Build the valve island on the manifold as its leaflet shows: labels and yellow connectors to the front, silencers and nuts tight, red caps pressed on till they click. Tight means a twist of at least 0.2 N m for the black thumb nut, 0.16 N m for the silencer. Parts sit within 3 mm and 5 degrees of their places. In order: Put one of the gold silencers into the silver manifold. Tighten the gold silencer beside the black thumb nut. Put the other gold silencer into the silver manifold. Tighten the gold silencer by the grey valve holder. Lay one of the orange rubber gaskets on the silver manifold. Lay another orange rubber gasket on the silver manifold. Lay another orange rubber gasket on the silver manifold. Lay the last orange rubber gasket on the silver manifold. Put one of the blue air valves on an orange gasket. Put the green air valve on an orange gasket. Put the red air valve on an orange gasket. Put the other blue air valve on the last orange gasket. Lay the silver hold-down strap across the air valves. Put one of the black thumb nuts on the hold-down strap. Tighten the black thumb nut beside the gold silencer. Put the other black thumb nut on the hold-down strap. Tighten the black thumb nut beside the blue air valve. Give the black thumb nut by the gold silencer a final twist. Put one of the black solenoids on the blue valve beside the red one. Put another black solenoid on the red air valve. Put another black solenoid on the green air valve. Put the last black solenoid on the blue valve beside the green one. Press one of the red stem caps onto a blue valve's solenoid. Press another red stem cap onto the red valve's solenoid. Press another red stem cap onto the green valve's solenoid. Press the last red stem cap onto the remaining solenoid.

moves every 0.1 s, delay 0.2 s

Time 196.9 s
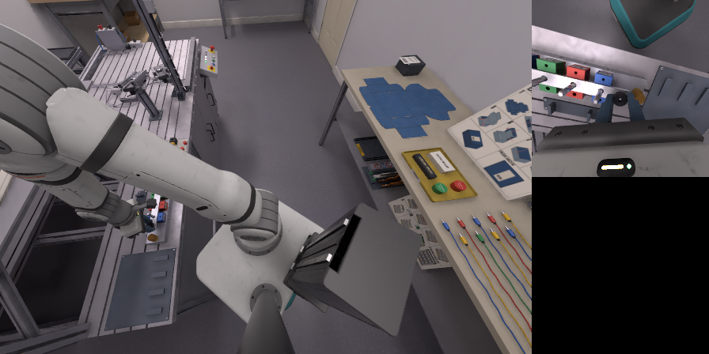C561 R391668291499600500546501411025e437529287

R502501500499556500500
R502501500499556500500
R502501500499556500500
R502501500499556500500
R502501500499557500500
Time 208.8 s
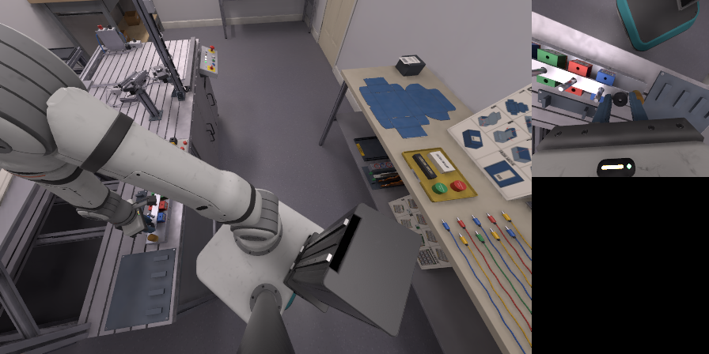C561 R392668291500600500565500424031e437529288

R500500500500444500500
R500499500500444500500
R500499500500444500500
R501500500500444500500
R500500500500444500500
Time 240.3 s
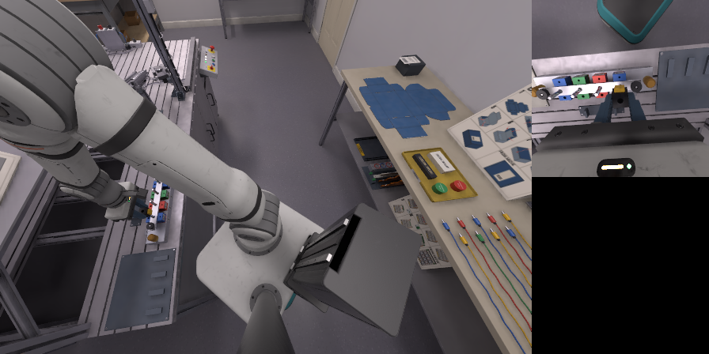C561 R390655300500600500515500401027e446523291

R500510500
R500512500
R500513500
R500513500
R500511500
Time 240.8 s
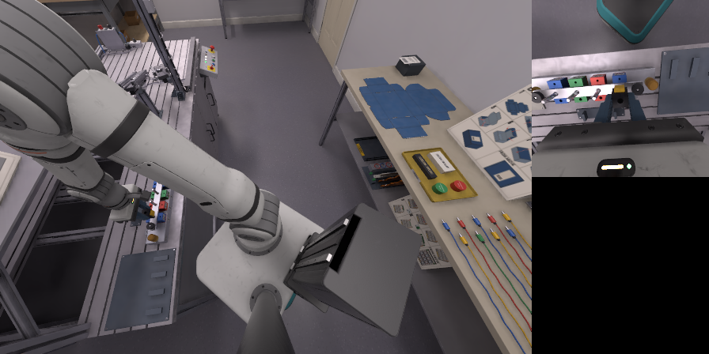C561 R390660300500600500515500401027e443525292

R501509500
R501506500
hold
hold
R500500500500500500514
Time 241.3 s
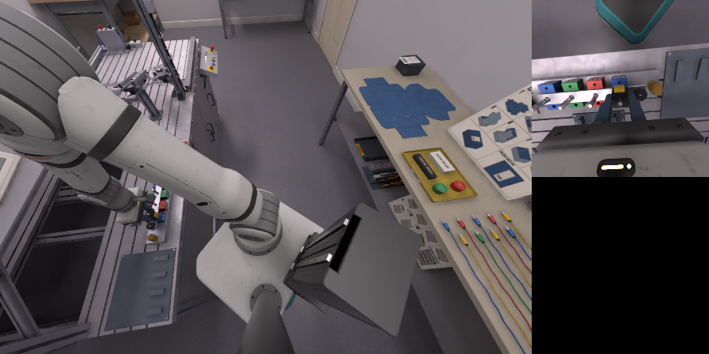C561 R390666300500600500515500401027e439528292

R500500500500500500508
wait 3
R500500500
hold
hold
R500490501
R499480503
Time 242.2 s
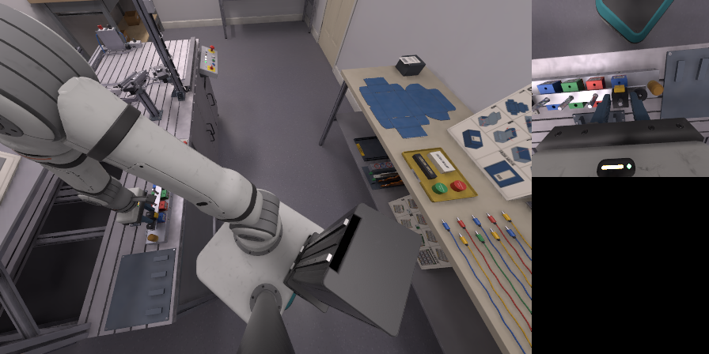C561 R390666300500600500515500401035e438528292

R497475512500502500500
R494477523500503500500
R490484537500504500500
R487493548500506500500
R486501554500507500500
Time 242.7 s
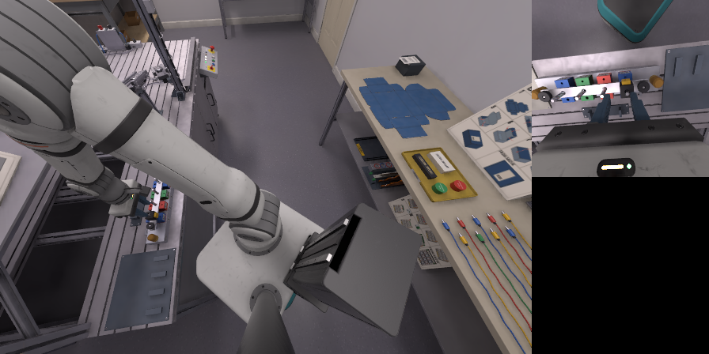C561 R389657305500600500512500401035e444525294

R486507555501507500500
R486509555501507500500
R486510554501507500500
R486511555501507500500
R486511555501507500500
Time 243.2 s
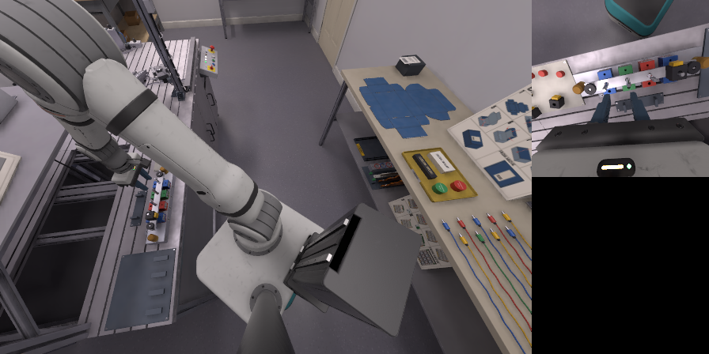C561 R382657333500600500500500400035e440530307

R486511555500507500500
R486511554500506501500
R486513553501506501500
R487515550501506500500
R490520540501505500500
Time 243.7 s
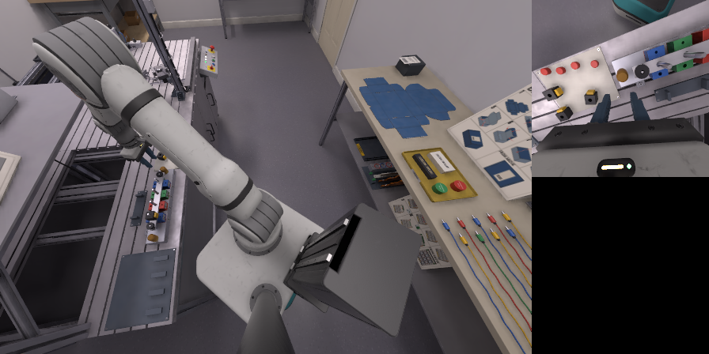C561 R375663361500600500488500401035e432542323

R493523528501504500500
R496519514
R498513505
R500507501
R500504500
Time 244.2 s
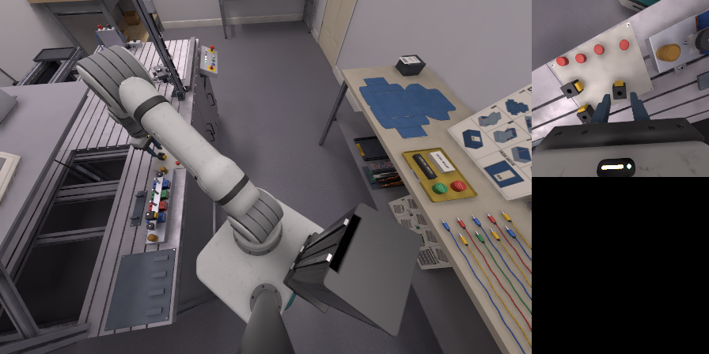C561 R370673380501600500480500402035e427556335

hold
hold
hold
hold
hold
R501505500
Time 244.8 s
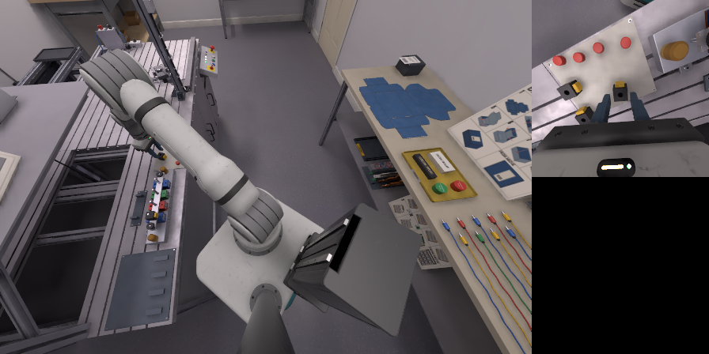C561 R370675380500600501480501402035e426557335

R501511500
R501512500
R500509500
R500505500
R500503500
hold
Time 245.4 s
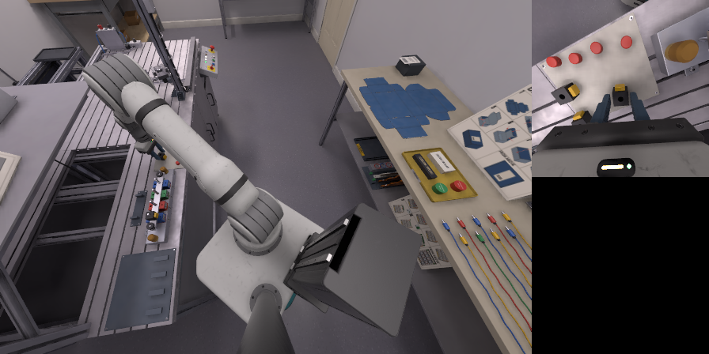C561 R370679380500600501480501402035e425560336

R500501500500500500465
R500500500
hold
hold
hold
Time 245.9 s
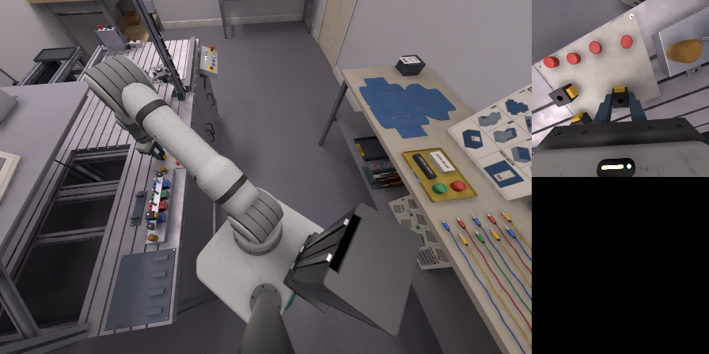C561 R370680380500600501480501402029e425560337

hold
R500490499
R501478497
R504465489500499500500
R506457479499497500500
R509458467499495500500
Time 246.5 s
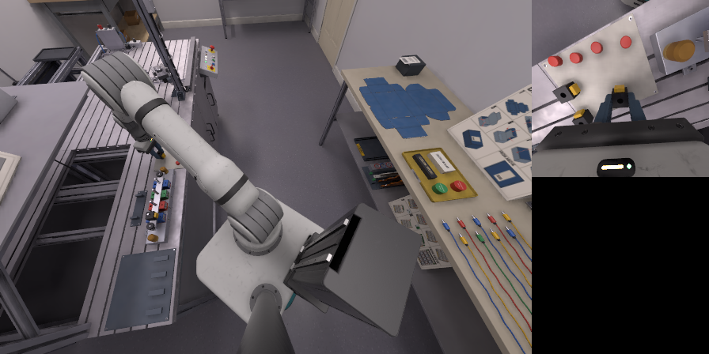C561 R370676380500600501480501402027e426558335

R512465458500494500500
R514474452500493500500
R514481448500492500500
R515486447499492499500
R515487446499492499500
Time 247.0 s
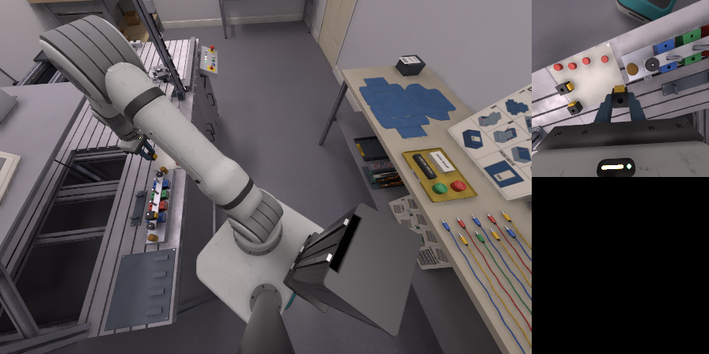C561 R375657362499600501489501401027e435539322

R515488446499492500500
R515489446500492500500
R515492446500492500500
R515496448499492500500
R513502456499493500500
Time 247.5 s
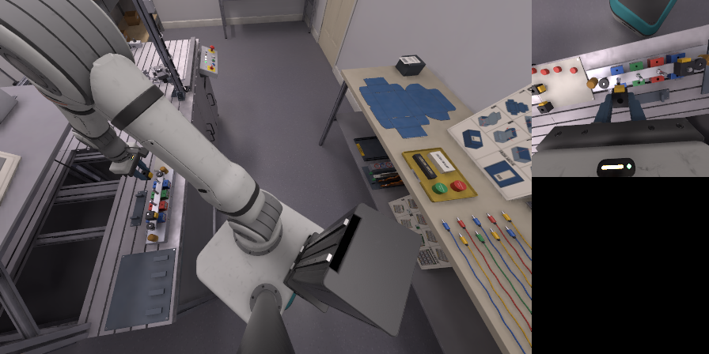C561 R382651337499600501502501400027e444527306

R510507467499495499500
R505510480
R502510491500499500500
R501507498
R501504500
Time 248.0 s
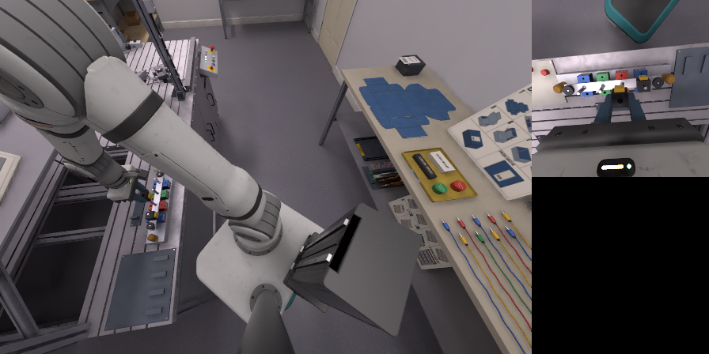C561 R389652313500600500514500401027e447524297

R500502500
hold
hold
hold
hold
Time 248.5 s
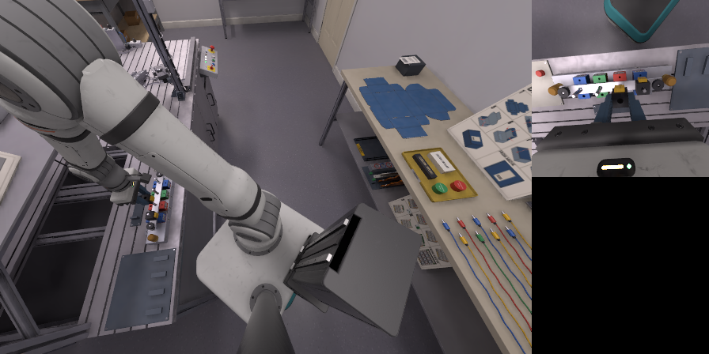C561 R389655313500600501515501401027e446524297

R499501500
R499504500
R499505500
R500506500
R501507500
R501510500
R500512500
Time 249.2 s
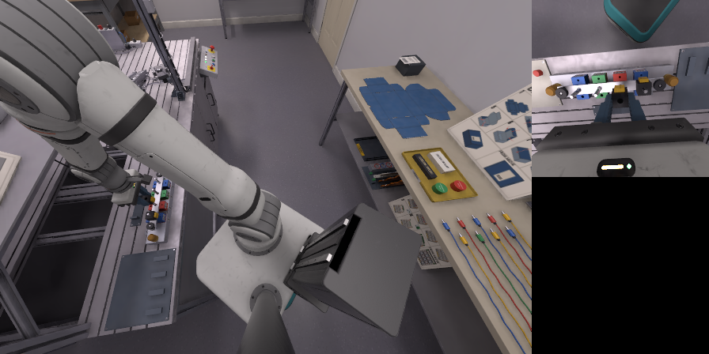C561 R388657313500600501515501401027e444525297

R500513500
R500513500
R500511500
R500509500
R500506500
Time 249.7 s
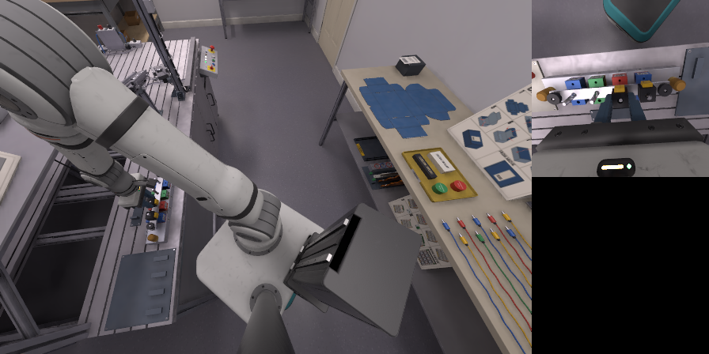C561 R388664313500600501515501401027e440528298

hold
hold
R500500500500500500515
R500500500500500500508
hold
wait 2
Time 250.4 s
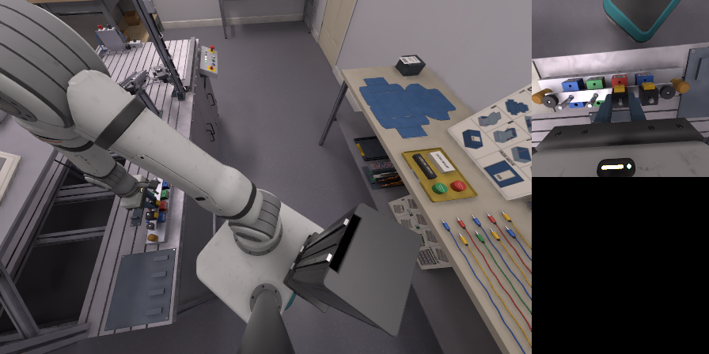C561 R388666313500600501515501401027e438530299

hold
R500491500
R500481502500501500500
R499475511500506500500
R498477522500511500500
R496484536499518500500
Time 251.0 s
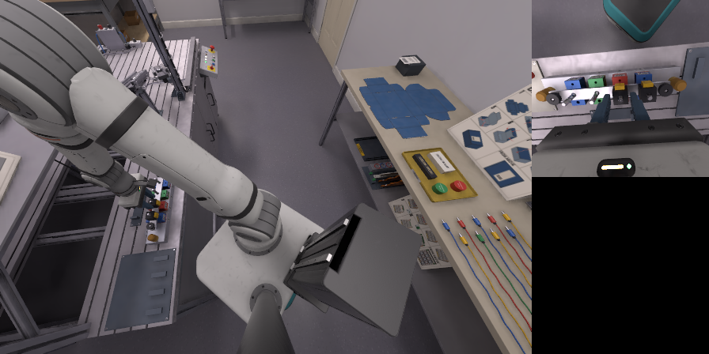C561 R388662313500600501514501401035e440528298

R495493547499524500500
R494501553500527500500
R494507555501527499500
R494509554501527499500
R494511554500528500500
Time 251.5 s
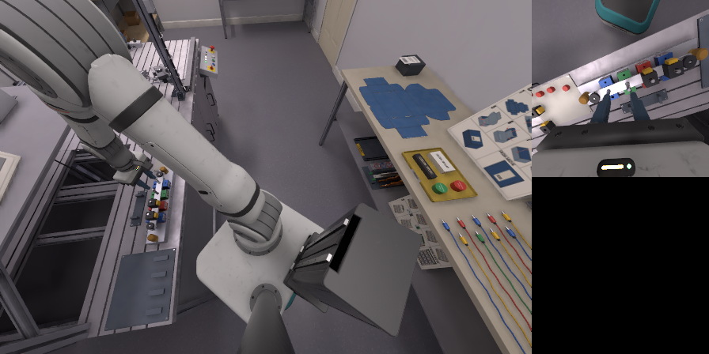C561 R387655330499600500484500401035e443528307

R494511554500528501500
R494511554501527500500
R494511554501527500500
R494511554501527500500
R494512554501527500500
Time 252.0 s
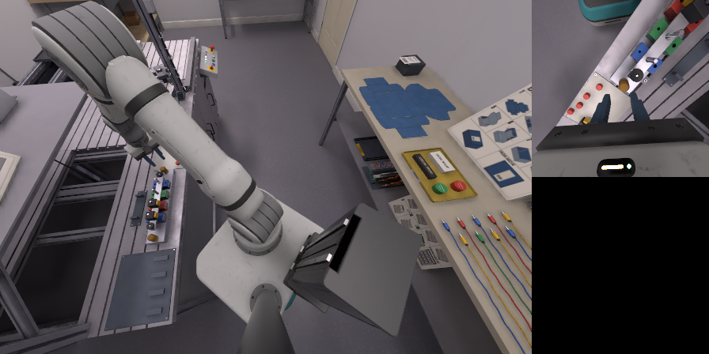C561 R383661361500600500434500424035e437538323

R494512553501527500500
R495513552500527500500
R495514550500525501500
R495515542501521501500
R496514531501516500500
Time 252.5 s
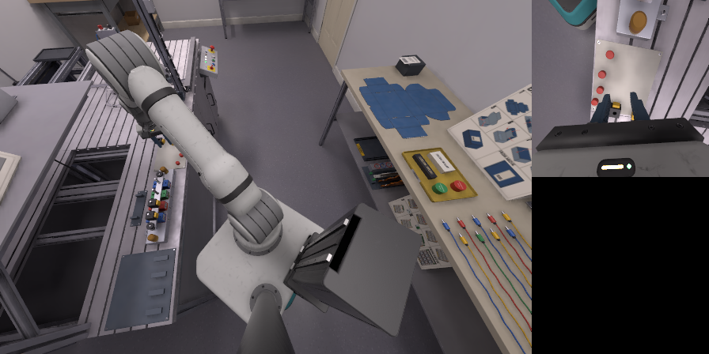C561 R381667387501600500408501461035e434552339

R498511519501510500500
R499509509
R500506503500501500500
R500503501
hold
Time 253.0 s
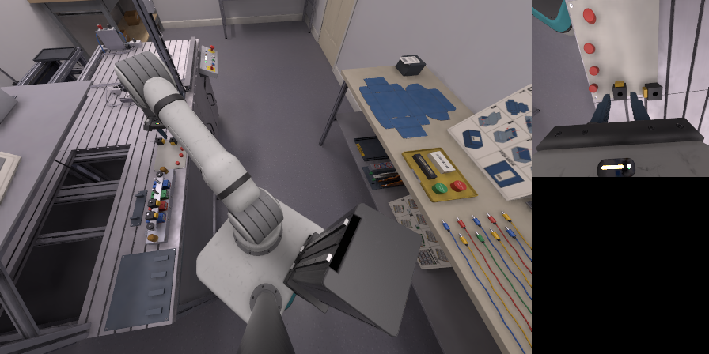C561 R379674404500600500400500490035e432564347

hold
hold
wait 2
R500506499
R501511499
R501513499
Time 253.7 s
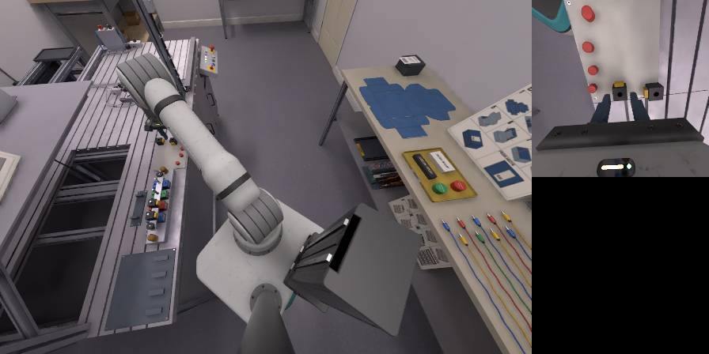C561 R379675405500600500400500490035e431565348

R500509500
R500505500
R500503500
hold
hold
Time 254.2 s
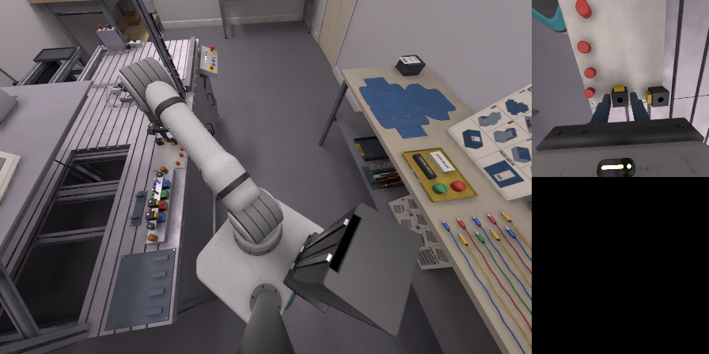C561 R379680404500600500400500490035e431568349

R500500500500500500465
hold
hold
hold
hold
hold
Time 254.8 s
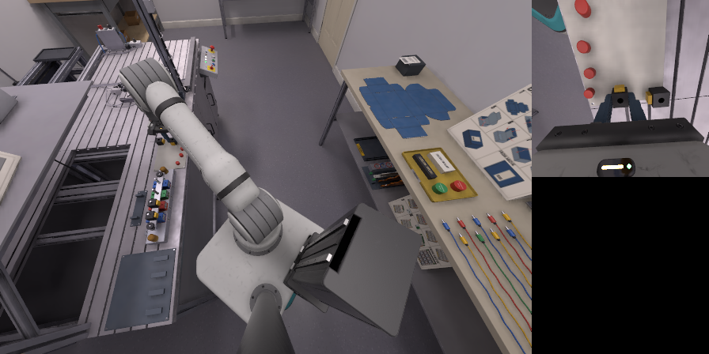C561 R379680405500600500400500490028e430568349

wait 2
R501491498500499500500
R501483493500497500500
R502475480500489500500
R503473467500481500500
R504474457500475500500
R506478453500473500500
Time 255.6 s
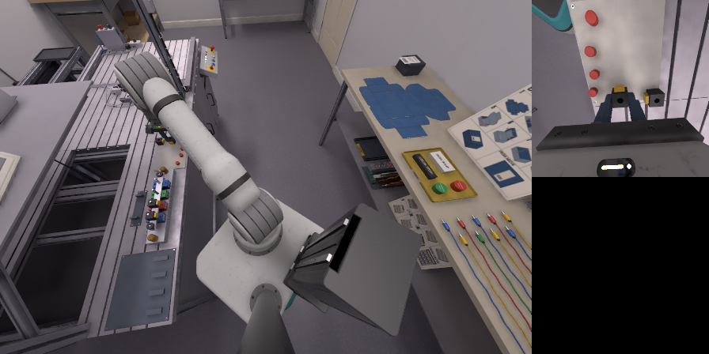C561 R379675401500600500401500483027e432562346

R506482451500471500500
R506484450500470500500
R506485449499470500500
R505485449499471499500
R505486449500471499500
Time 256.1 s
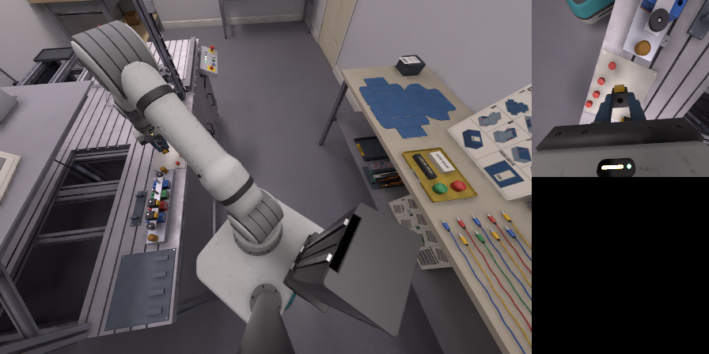C561 R382664376499600501422500438027e436544331

R505486449500470500500
R506486449499470500500
R506485450499470500500
R505487450500471500500
R505489452500473500500
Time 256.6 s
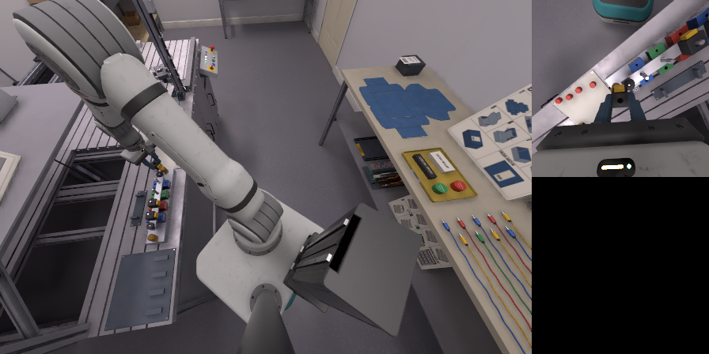C561 R385656349500600501466501406027e441532315

R505494461499477499500
R503500471499483499500
R502505483499490500500
R500506492500495500500
R500505498
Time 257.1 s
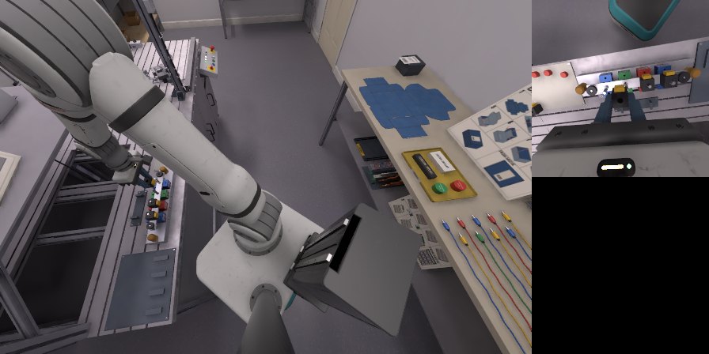C561 R387652327500600501510500401027e445526303

R500503500
hold
R501500500
hold
hold
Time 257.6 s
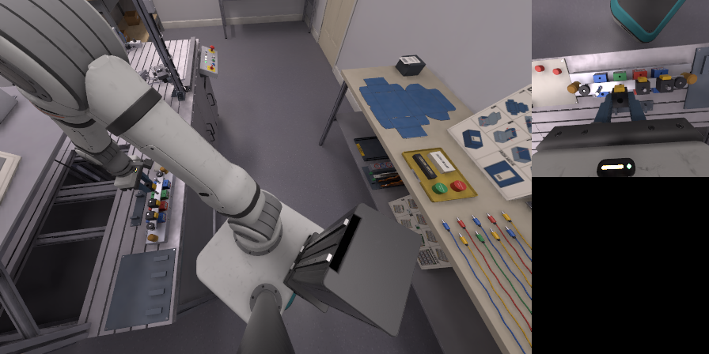C561 R387655325500600501515500401027e444526302

hold
R500502500
R499504499
R499505499
R500505500
R501507500
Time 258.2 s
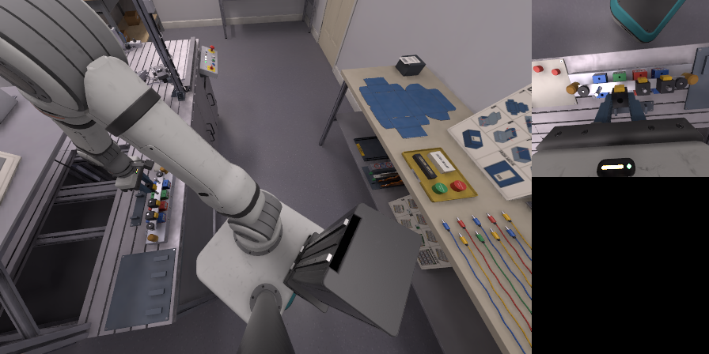C561 R387656325500600500514500401027e443527303

R500510500
R500512500
R500513500
R501513500
R500512500
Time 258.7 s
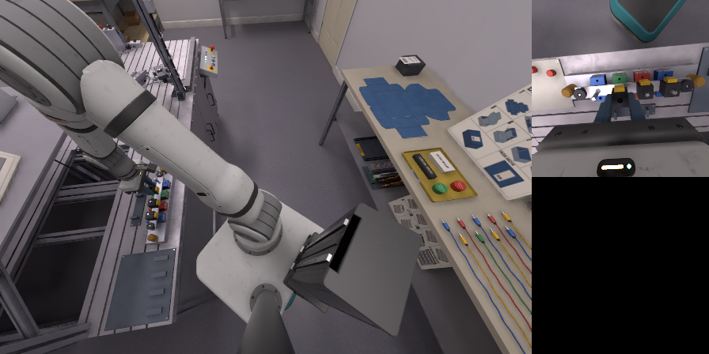C561 R387661325500600500514500401027e440529304

R500509500
R500505500
R500502500
hold
hold
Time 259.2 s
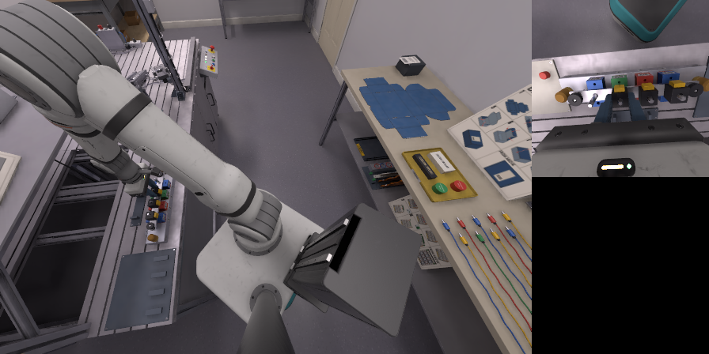C561 R387666325500600500514500401027e437531305

R500500500500500500515
R500500500500500500508
hold
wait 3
R500490501
R499480503
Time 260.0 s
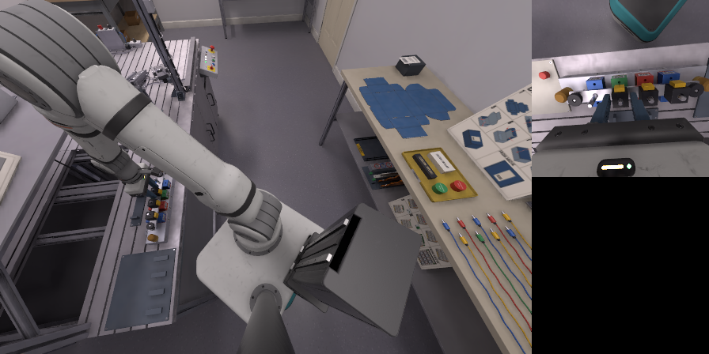C561 R387666325500600500514500401035e437532305

R496474511
R493476522
R488486536
R485498546
R483507551500501500500
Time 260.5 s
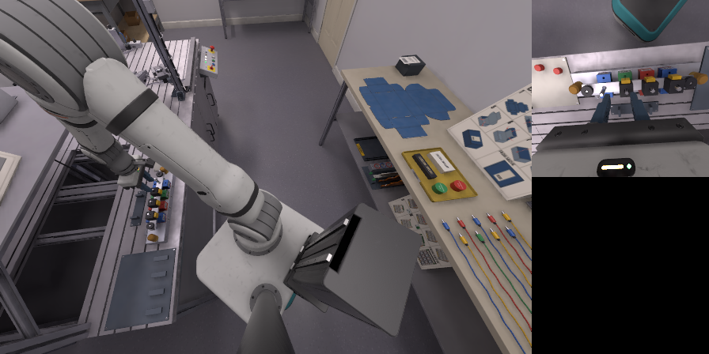C561 R385657330500600501514501401035e442528305

R483511552
R483512552
R483512553
R483512553
R483512553
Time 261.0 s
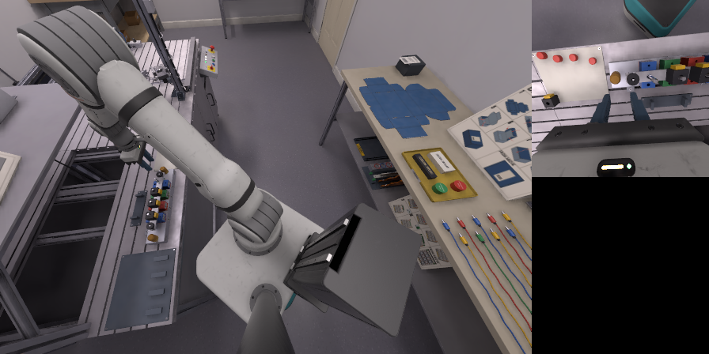C561 R377659356500600500514500401035e435538319

R483512552
R482512552
R483513552
R484515550
R486515541
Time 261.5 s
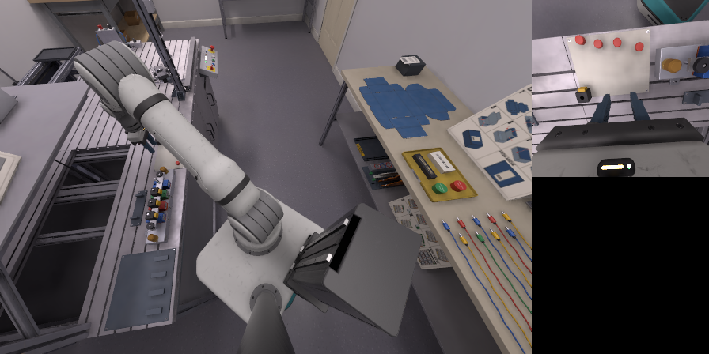C561 R368665384501600500514500401035e428555335

R489514531
R493512519
R497510510
R499506504
R499503501
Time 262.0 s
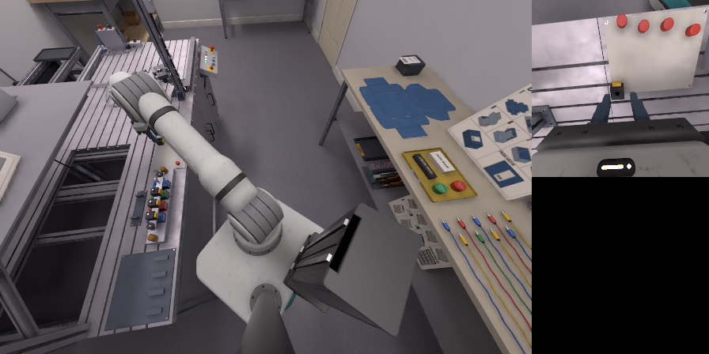C561 R362673403501600500513500401035e423575346

hold
hold
hold
hold
hold
R501506499
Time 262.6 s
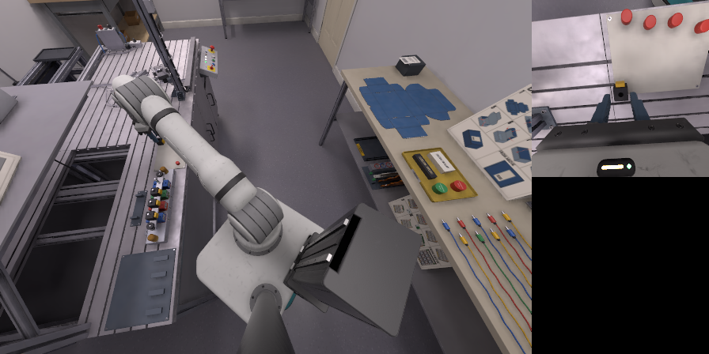C561 R361675404500600501513500401035e423577347

R501511499500501500500
R501512500
R500509500
R500505500
R500503500
hold
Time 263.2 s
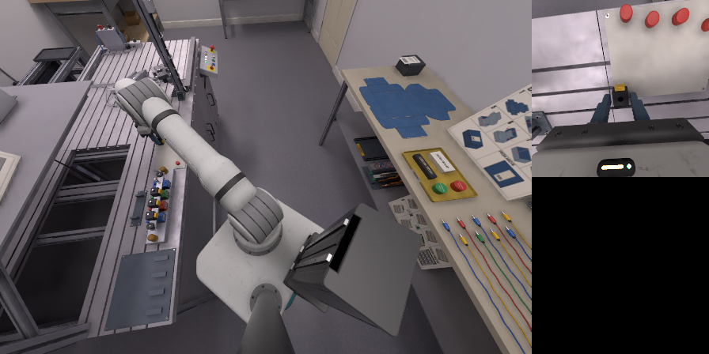C561 R362679404500600500513500401035e422579347

hold
R500500499500500500465
hold
hold
hold
